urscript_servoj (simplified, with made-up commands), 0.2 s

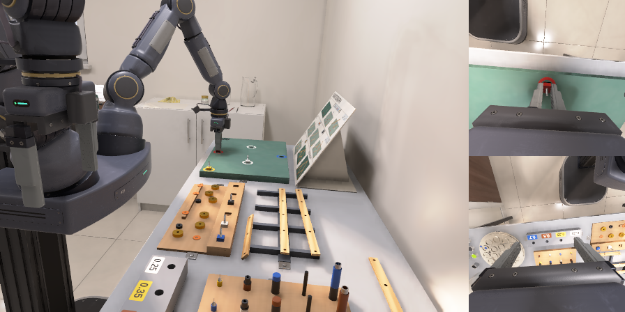R joints 16 -10 -15 113 -21 67 -25, 268 -420 255, 0 0 -100, 0 100 0, 110. L joints 33 26 -14 112 -17 30 -30, 317 462 46, 0 0 -100, -2 100 0, 15. Torso joints 530. Base. Camera 538 -801 430, -12 94 -31, 99 13 4
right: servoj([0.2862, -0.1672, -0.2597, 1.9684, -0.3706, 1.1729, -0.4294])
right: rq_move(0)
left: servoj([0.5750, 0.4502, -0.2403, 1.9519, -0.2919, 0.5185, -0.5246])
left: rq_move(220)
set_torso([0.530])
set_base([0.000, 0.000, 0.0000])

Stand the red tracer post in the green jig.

left: servoj([0.5755, 0.4530, -0.2399, 1.9503, -0.2914, 0.5175, -0.5251])
left: rq_move(255)
set_base([0.000, 0.000, 0.0001])
